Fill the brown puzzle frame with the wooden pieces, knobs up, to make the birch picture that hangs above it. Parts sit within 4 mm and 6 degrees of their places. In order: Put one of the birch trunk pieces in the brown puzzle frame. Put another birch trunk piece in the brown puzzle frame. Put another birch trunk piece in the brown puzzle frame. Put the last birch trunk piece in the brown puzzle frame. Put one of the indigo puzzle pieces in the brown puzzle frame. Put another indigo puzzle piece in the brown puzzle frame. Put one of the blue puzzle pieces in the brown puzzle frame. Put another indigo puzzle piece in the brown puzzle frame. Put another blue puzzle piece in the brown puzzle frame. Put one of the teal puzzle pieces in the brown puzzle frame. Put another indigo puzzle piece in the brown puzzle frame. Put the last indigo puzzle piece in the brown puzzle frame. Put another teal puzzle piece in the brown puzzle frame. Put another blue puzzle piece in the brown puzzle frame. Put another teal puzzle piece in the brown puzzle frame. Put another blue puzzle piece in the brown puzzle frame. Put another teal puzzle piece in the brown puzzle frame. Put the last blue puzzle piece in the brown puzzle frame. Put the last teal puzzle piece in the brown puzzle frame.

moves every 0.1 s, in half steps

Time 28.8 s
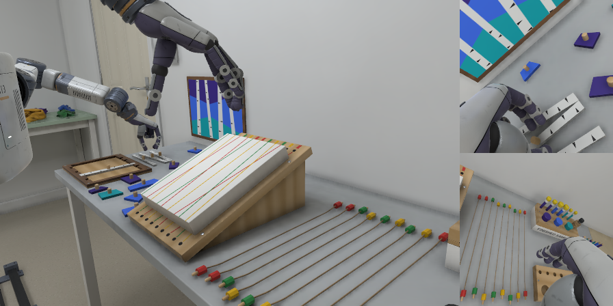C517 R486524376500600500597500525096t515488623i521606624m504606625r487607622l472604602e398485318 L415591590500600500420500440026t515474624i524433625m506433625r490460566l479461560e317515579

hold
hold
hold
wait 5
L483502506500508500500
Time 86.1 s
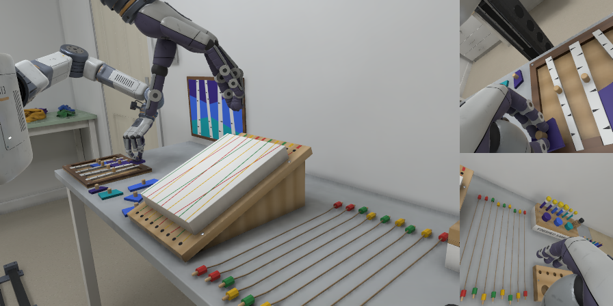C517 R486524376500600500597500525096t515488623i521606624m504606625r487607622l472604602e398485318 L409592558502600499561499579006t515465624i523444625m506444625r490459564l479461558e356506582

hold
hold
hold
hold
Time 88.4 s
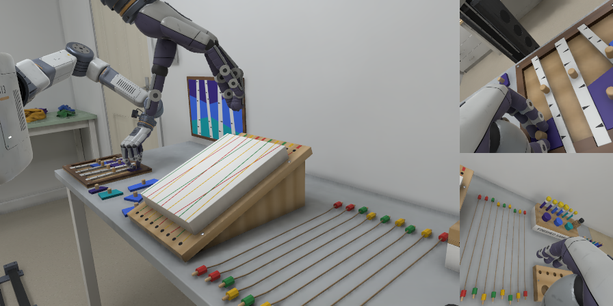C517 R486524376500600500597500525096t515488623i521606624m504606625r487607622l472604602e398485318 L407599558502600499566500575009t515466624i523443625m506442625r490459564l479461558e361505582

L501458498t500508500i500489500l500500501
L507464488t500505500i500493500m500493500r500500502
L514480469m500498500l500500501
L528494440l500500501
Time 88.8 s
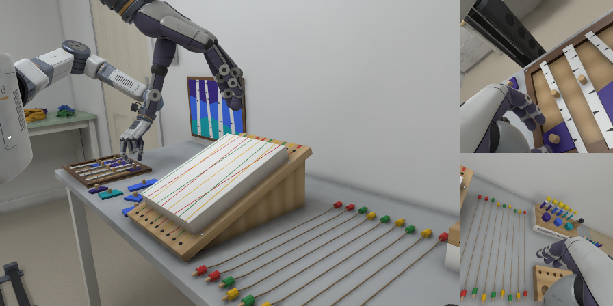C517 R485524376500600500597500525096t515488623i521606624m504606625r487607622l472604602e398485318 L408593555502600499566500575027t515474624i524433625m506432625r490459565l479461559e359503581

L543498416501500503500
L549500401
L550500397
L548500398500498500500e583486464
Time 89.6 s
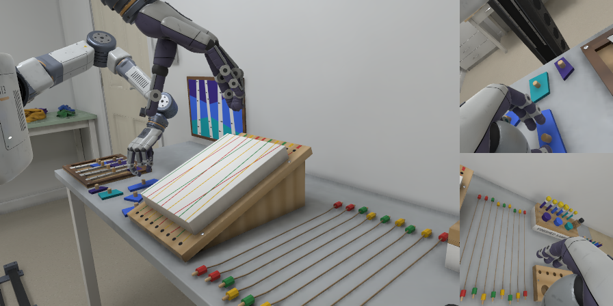C517 R486524376500600500597500525096t515488623i521606624m504606625r487607622l472604602e398485318 L424594521499600500566500575027t515474624i524433625m506432625r490459566l479461560e388498570

hold
hold
hold
hold
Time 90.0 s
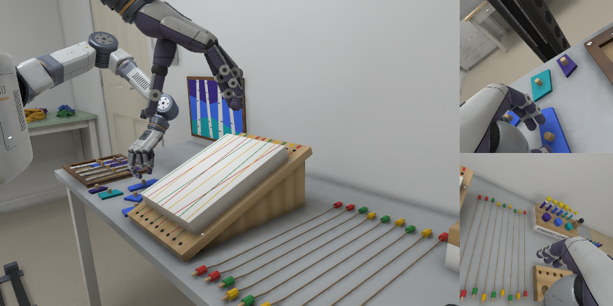C517 R486524376500600500597500525096t515488623i521606624m504606625r487607622l472604602e398485318 L425595520500600500566501576027t515474624i524433625m506432625r490459566l479461560e389498569

L500514500t500495500i500504500m500505500
L500528500
L500530500i500504500m500505500
L500522500t500496500i500504500m500504500
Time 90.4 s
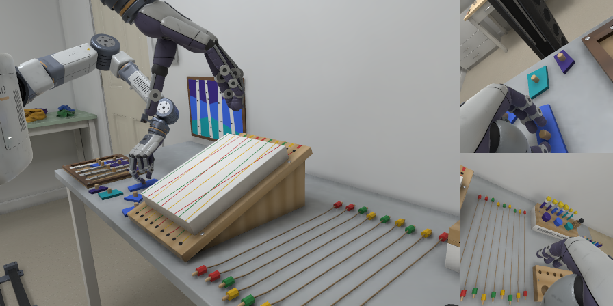C517 R486524376500600500597500525096t515488623i521606624m504606625r487607622l472604602e398485318 L425598520500600500566501576019t515470624i524436625m506436625r490459566l479461560e391501569

L500512500t500499500i500501500m500501500r500500499l500500499
Lt500498500i500503500m501502500r500501500l500499500
Li500501500l500500499
L500500500t500501500i500499500m501500500l500500501
Lt500498500i500501500m500501500r500500499l500500499
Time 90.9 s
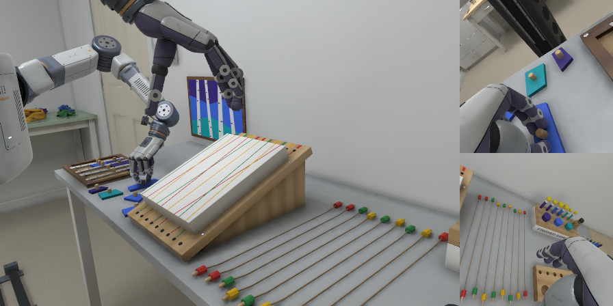C517 R486524376500600500597500525096t515488623i521606624m504606625r487607622l472604602e398485318 L425601520500600500566501575014t515468624i524438625m507439625r491460566l479461559e391501569

Lt500499500i500501500r499500500l500500501
Lt500495500i500505500m499505500
Lt500495500i500505500m500505500r500500501
Li500505500m500505500
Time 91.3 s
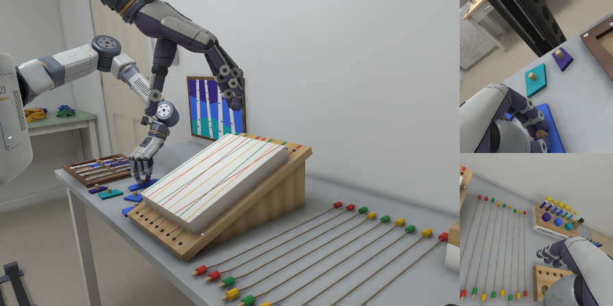C517 R486524376500600500597500525096t515488623i521606624m504606625r487607622l472604602e398485318 L425600520500600500566501575006t515464625i524442626m506443626r490460566l478461560e391501569

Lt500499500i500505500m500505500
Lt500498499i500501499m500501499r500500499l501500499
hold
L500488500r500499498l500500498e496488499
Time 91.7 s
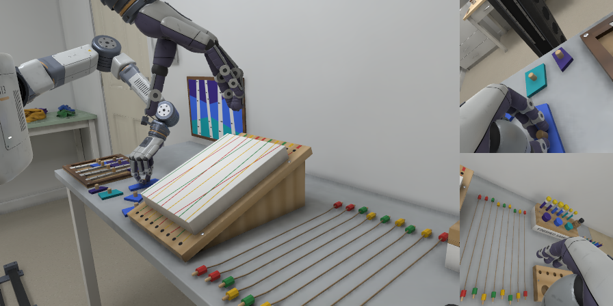C517 R486524376500600500597500525096t515488623i521606624m504606625r487607622l472604602e398485318 L425600520500600500566501576006t515464624i524443625m507444625r490460565l479461559e391501569

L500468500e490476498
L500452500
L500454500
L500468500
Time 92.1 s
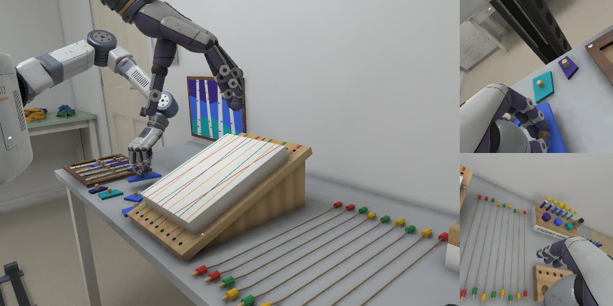C517 R486524376500600500597500525096t515488623i521606624m504606625r487607622l472604602e398485318 L425592520500600500566500575005t515463624i524443625m507444625r490459564l478461558e388497569

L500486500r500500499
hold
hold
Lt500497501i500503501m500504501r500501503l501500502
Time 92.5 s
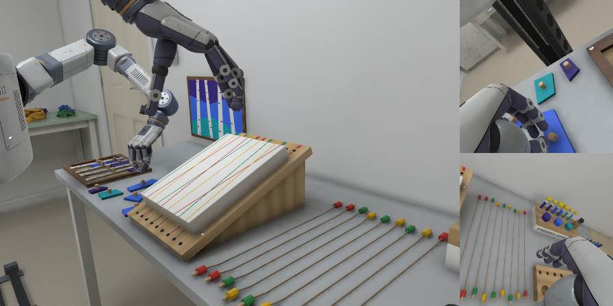C517 R486524376500600500597500525096t515488623i521606624m504606625r487607622l472604602e398485318 L425591520500600500566500575003t515462624i524444625m507445625r490459563l478461558e388496569

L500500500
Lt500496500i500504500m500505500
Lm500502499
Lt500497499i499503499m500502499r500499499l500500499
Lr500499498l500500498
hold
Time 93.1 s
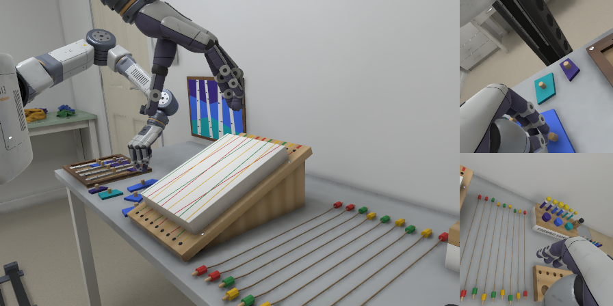C517 R486524376500600500597500525096t515488623i521606624m504606625r487607622l472604602e398485318 L425591520500600500566501575000t516459624i524448625m507449625r490460566l479461559e388496569

Li500501500r500500498
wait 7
L499514497
L498526495t500503500i500496500m500496500r499500500
L497524497t500510500i501488501m500489500r500500502l500500501
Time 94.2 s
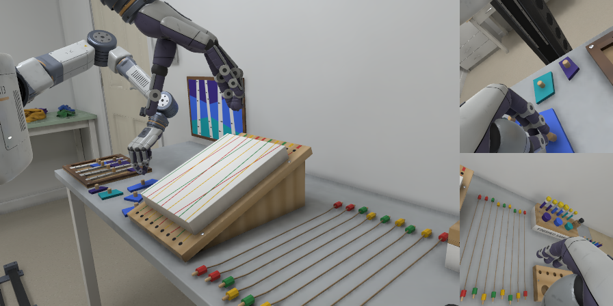C517 R486524376500600500597500525096t515488623i521606624m504606625r487607622l472604602e398485318 L424594520500600500566501576000t515459624i524448625m507448625r490460564l479461558e389497569

Lt500514500i500484501m500485500r500500502l500500502
Lt500512500i500488500m500487500r500500502
hold
hold
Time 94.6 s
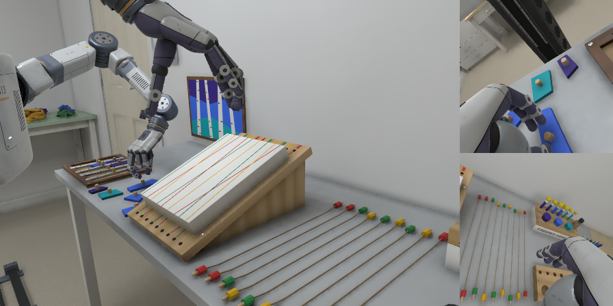C517 R486524376500600500597500525096t515488623i521606624m504606625r487607622l472604602e398485318 L424595520500600500566501576024t515472624i524433626m507433625r490460566l479461560e389498569

hold
hold
L500514500t500494500i500505500m500505500
L500528500t500495500
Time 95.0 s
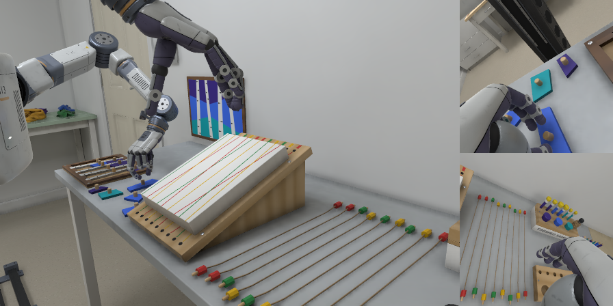C517 R486524376500600500597500525096t515488623i521606624m504606625r487607622l472604602e398485318 L424596520500600500566500576021t515471624i524435626m507435625r490460566l479461560e389498569

L500532500t500495500i500506500m500505500
L501524498t500499500i500501500m500501500
L501512498t500499500i500501500m500501500r500500499l500500499
Li500502500r500500499
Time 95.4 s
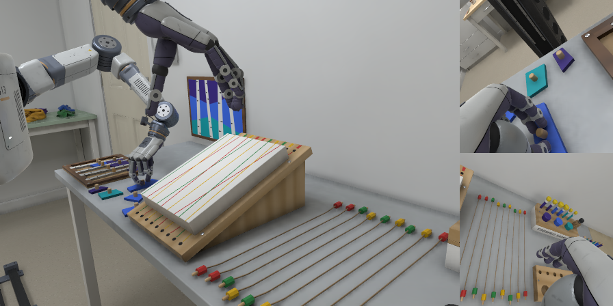C517 R486524376500600500597500525096t515488623i521606624m504606625r487607622l472604602e398485318 L424601520500600500566501575015t516468624i524438626m507438625r490460566l479461559e391501569

hold
Lt500498500m500501500
hold
Lt499499500i500502500r500500501l500500501
Lt499496500i500506500m500505500
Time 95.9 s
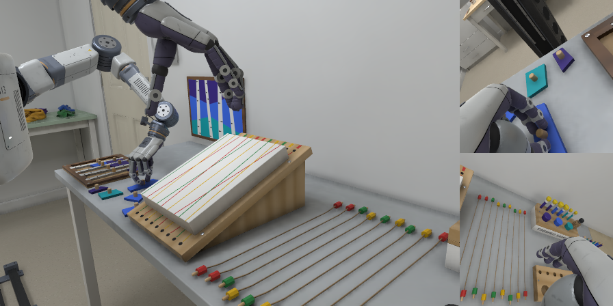C517 R486524376500600500597500525096t515488623i521606624m504606625r487607622l472604602e398485318 L424601520500600500566501575012t516466624i524440626m507439625r490460565l478461559e391501569

Lt499496500
Lt500495500i500506500m500505500
Lt501500500i500501499m500505500
Lt501497499i499503499m500501499l501500499
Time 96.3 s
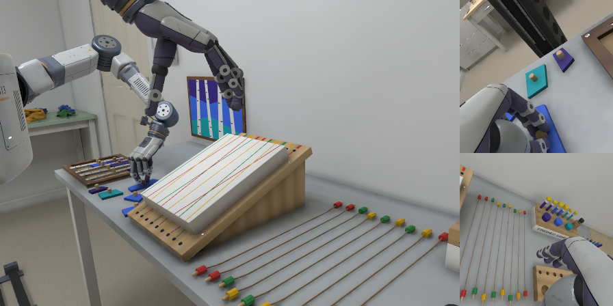C517 R486524376500600500597500525096t515488623i521606624m504606625r487607622l472604602e398485318 L424600520500600500566501575005t515464625i524445626m507443626r490460566l478461560e391501569

Li499502499r500500499
L500488500r500500498l501500498
L500464500t500497499
L500452500e483468500
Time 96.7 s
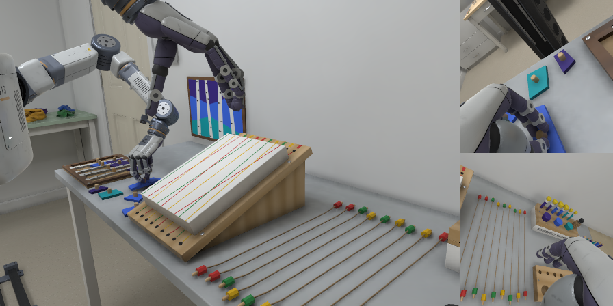C517 R486524376500600500597500525096t515488623i521606624m504606625r487607622l472604602e398485318 L424599520500600500566501576006t515464625i524445626m507443625r490460565l479461558e390500569

L498454499
L500470500
L500486500
hold
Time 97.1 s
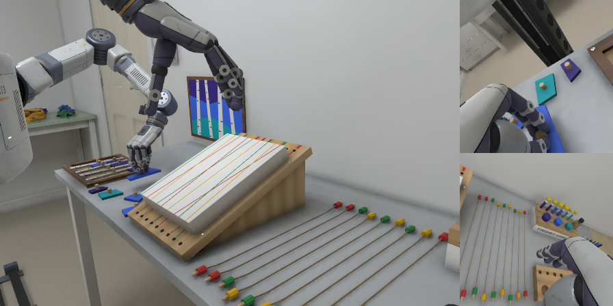C517 R486524376500600500597500525096t515488623i521606624m504606625r487607622l472604602e398485318 L424591520500600500566500575006t515464624i524445626m507443625r490460564l479461558e388496569

hold
hold
L485500512
L466500530
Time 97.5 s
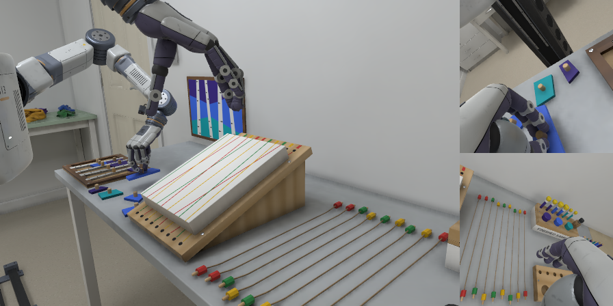C517 R486524376500600500597500525096t515488623i521606624m504606625r487607622l472604602e398485318 L423591521500600500566501575006t515464624i524445626m507443625r490460564l479461558e387496570

L432500558501504503500
L406500583502506505500
L391500594502506505500
L392500591502506505500e374520537
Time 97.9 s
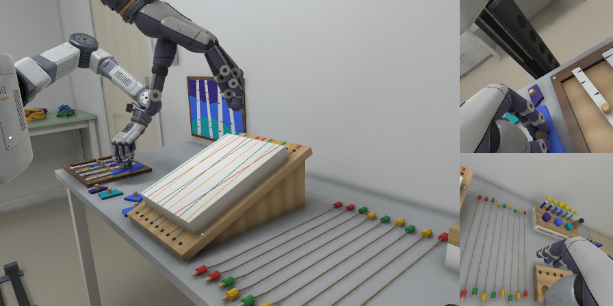C517 R486524376500600500597500525096t515488623i521606624m504606625r487607622l472604602e398485318 L404591537497600500568501573006t515464624i524445626m507443625r490460564l479461558e368498578

L415506569501504504500
L445510546501504504500
L475508523
L490504509
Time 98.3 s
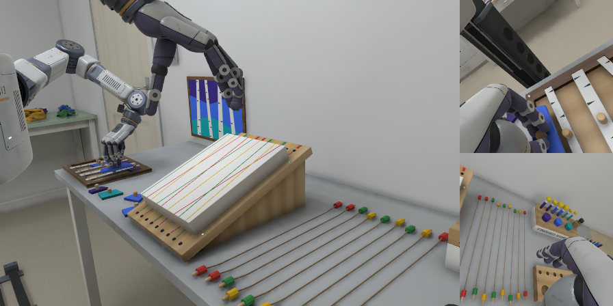C517 R486524376500600500597500525096t515488623i521606624m504606625r487607622l472604602e398485318 L395593545496600501570503572006t515464624i524445626m507443625r490460564l479461558e353502582

hold
hold
hold
L500512500496498499500
L499524502491498497500
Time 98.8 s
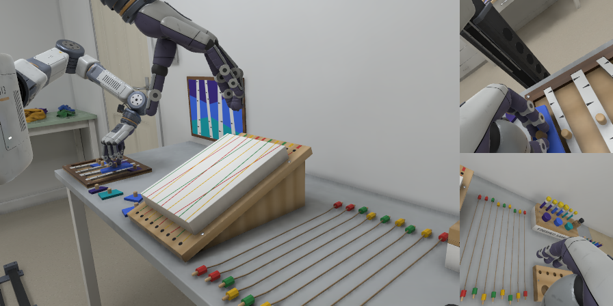C517 R486524376500600500597500525096t515488623i521606624m504606625r487607622l472604602e398485318 L394593545496600500569503572006t515464624i524445626m507443625r490460564l479461558e353502582

L497524501
L499516502496500499500
L501508503
L501504504502500501500
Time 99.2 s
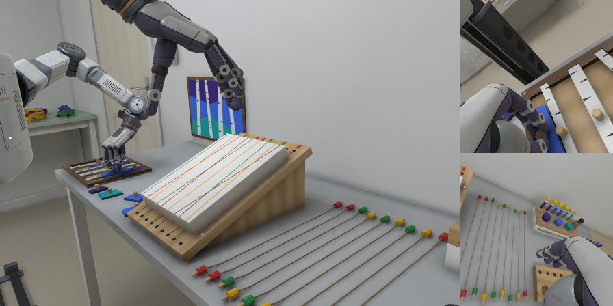C517 R486524376500600500597500525096t515488623i521606624m504606625r487607622l472604602e398485318 L394597546497600496569505572006t515464624i524445626m507443625r490460564l479461558e353504582

L501506503506500502500
L500508500509500503500
L501510496509500503500
L502510494508500503500
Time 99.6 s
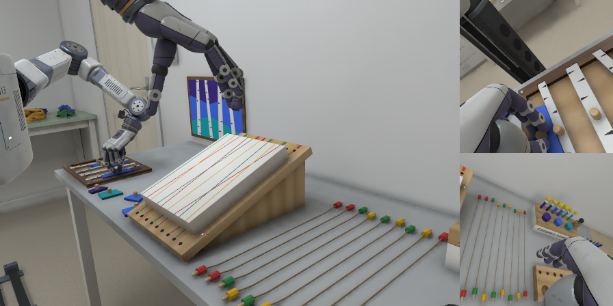C517 R486524376500600500597500525096t515488623i521606624m504606625r487607622l472604602e398485318 L394598546495600501569503572005t515464624i524445626m507443625r490460564l479461558e356503582

hold
hold
hold
L500502500t500499500i500501500
Lt501500500i500499500
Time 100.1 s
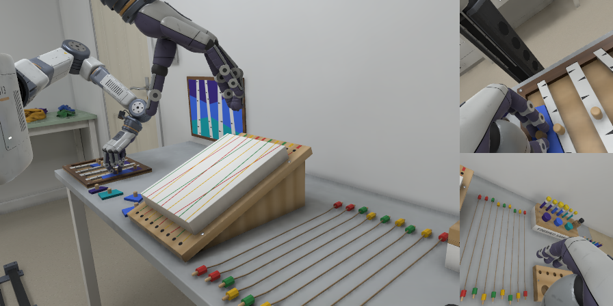C517 R486524376500600500597500525096t515488623i521606624m504606625r487607622l472604602e398485318 L394599546494600503569502572006t514465625i524445626m507443625r490460564l479461558e358503581

Lt500502500i500498500m500498500
L499494502t500504500i500495500m500495500
L499476502t500510500i501486500m500489500r500500501
L501458498t500508500i500488500m500491501l500500501
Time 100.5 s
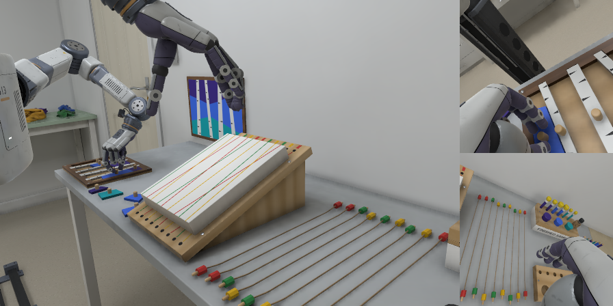C517 R486524376500600500597500525096t515488623i521606624m504606625r487607622l472604602e398485318 L394596546494600503569502572020t515471625i524436626m507436625r490460564l479461558e356502581

L502464482500498500500i500493500
L507480464500494500500r500500501l500500501
L515494431499490497500l500500501
L520498403497486497500
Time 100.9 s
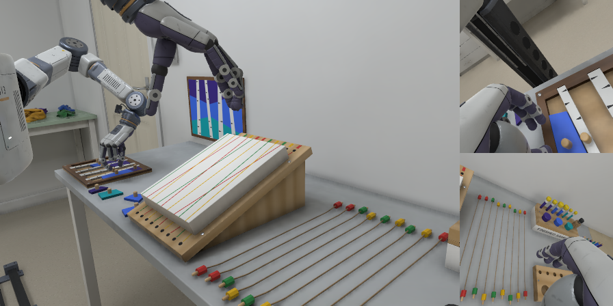C517 R486524376500600500597500525096t515488623i521606624m504606625r487607622l472604602e398485318 L396593536495600502566501575027t515474624i524433626m507432626r490460566l479461559e357500581

L522500387498484495500e561478484
L521500384498482495500e570478479
L522500382498482495500e572480477
L520502388496482494500e574486472
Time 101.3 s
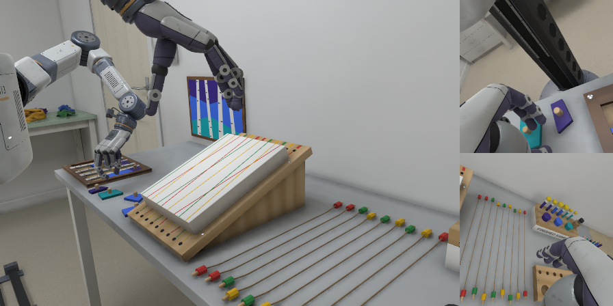C517 R486524376500600500597500525096t515488623i521606624m504606625r487607622l472604602e398485318 L400593513498600501556500583027t515474624i524433626m507432626r490460566l479461559e371496577

L517510413498486495500
L511516440497490497500
L507512470
hold
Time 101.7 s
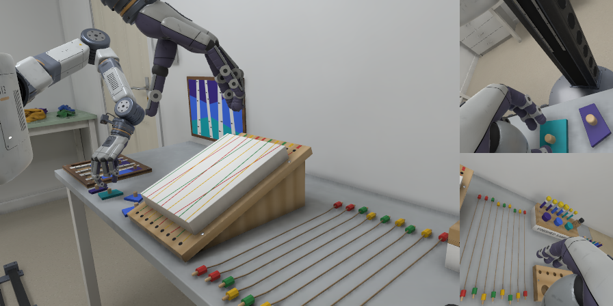C517 R486524376500600500597500525096t515488623i521606624m504606625r487607622l472604602e398485318 L402595503499600500552500586027t515474624i524433626m507432626r490460566l479461559e381495572

hold
L500502500
hold
L500500500
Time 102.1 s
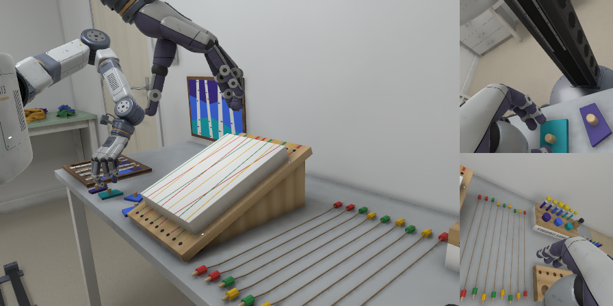C517 R486524376500600500597500525096t515488623i521606624m504606625r487607622l472604602e398485318 L402595503500600500552500586027t515474624i524433626m507432626r490460566l479461559e381495572

hold
L499506502t500494500i500507500m500506500
L499522502
L500530500m500506500
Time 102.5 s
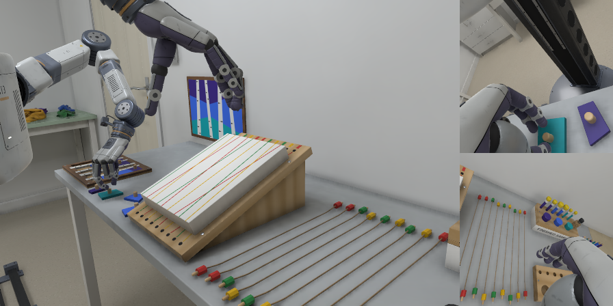C517 R486524376500600500597500525096t515488623i521606624m504606625r487607622l472604602e398485318 L402597503500600500551500586017t515469625i524438626m507437626r490460566l479461559e382496572

L498528499i499503499m499502499
L500518500t500498499m499502499r500500499l500500499
Lt500498500m500501500r500500501l500500501
L500502500
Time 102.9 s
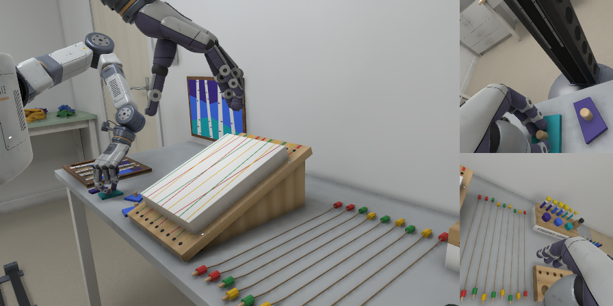C517 R486524376500600500597500525096t515488623i521606624m504606625r487607622l472604602e398485318 L402601503500600500552500586012t515467624i523440625m506439625r490460566l478461560e384499572

Li500499500r500500501l500500501
hold
Lt500495500i500504500m500506500
hold
Lt500495500m500506500
Lt500498499i500501500m500502499
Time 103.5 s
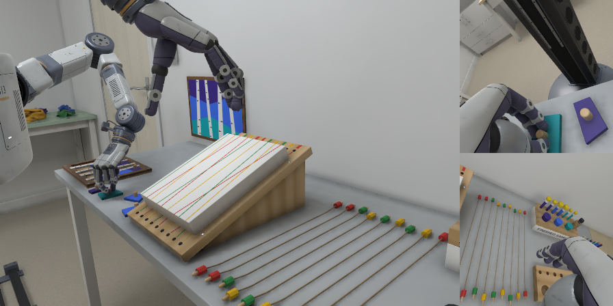C517 R486524376500600500597500525096t515488623i521606624m504606625r487607622l472604602e398485318 L402601503500600500552500586006t515464625i524443626m507444626r490460566l478461560e384499572

L500496500t500497499r500500499l501500499
L500478500r500500498l501500498
L500458500
L500452500
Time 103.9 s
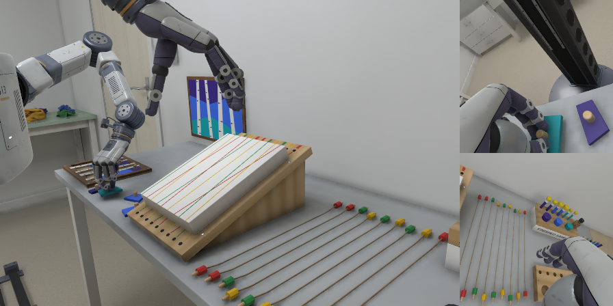C517 R486524376500600500597500525096t515488623i521606624m504606625r487607622l472604602e398485318 L402597503500600500552500586006t515464625i524442626m507444626r490460565l479461558e382497573

L498460499
L500476500
Le497490497
hold
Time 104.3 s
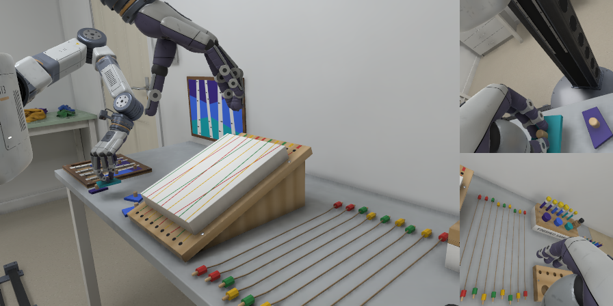C517 R486524376500600500597500525096t515488623i521606624m504606625r487607622l472604602e398485318 L402591503500600500552500586006t515464625i524442626m507444626r490460565l479461558e378494573

hold
hold
L488500517500498500500
L476500538500496500500
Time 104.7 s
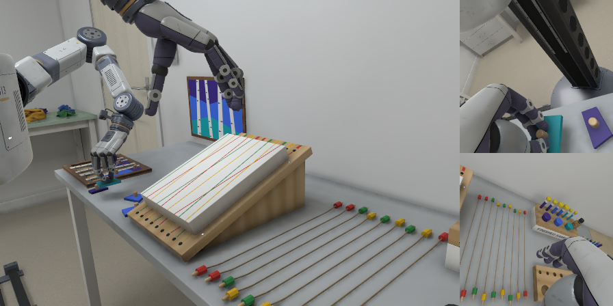C517 R486524376500600500597500525096t515488623i521606624m504606625r487607622l472604602e398485318 L402591504500600500551500586006t515464625i524442626m507444626r490460565l479461558e377494573

L452500574500494500500
L435500596500494500500e352534544
L438500582
L457500554501498503500
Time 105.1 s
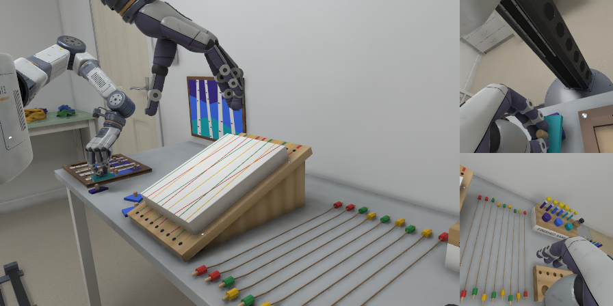C517 R485524376500600500597500525096t515488623i521606624m504606625r487607622l472604602e398485318 L391591519500600499548501588006t515464625i524442626m507444626r490460565l479461558e352500581

L470500540501498503500
L477500539501496503500e421554507
L474500537e429540502
L470500540502498501500e456492492
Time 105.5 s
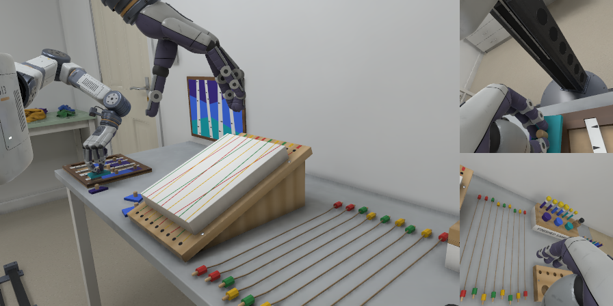C517 R486524376500600500597500525096t515488623i521606624m504606625r487607622l472604602e398485317 L386591527499600499546502589006t515464625i524442626m507444626r490460565l479461558e337509583

L461500554502498501500e471428481
L451500570502496501500e475396470
L441498585501494503500e473400463
L430500598499492502500e469416461
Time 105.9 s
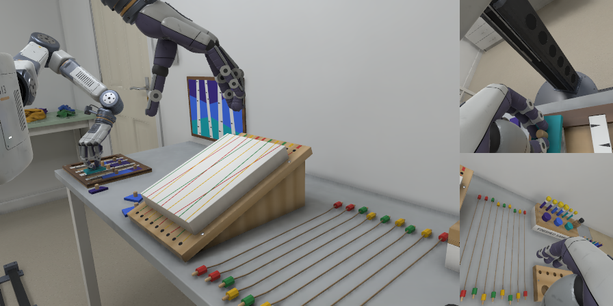C517 R486524376500600500597500525096t515488623i521606624m504606625r487607622l472604602e398485318 L377591540499600499544501590006t515464625i524442626m507444626r490460565l479461558e331493578

L421500612499492502500e467434462
L417500617499492502500e471450468
L421502612501494503500e477470477
L439506584501496503500e487486489
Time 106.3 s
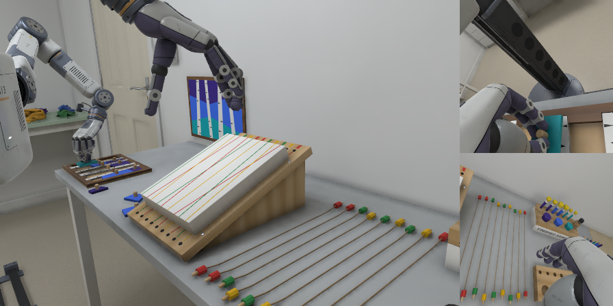C517 R486524376500600500597500525096t515488623i521606624m504606625r487607622l472604602e398485318 L362591562499600498539502592006t515464625i524442626m507444626r490460565l479461558e325483571

L460510556
L482508527500498500500
hold
hold
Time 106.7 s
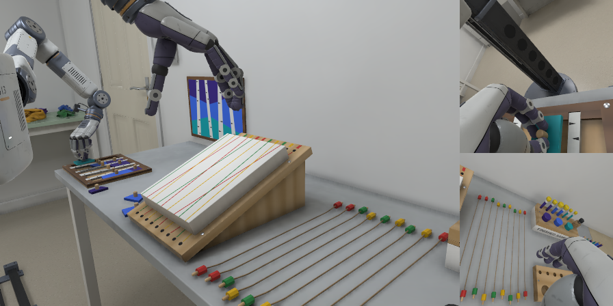C517 R486524376500600500597500525096t515488623i521606624m504606625r487607622l472604602e398485318 L357592570499600498537502593006t515464625i524442626m507444626r490460565l479461558e324483571

hold
hold
L500502500
L500514500498500493500
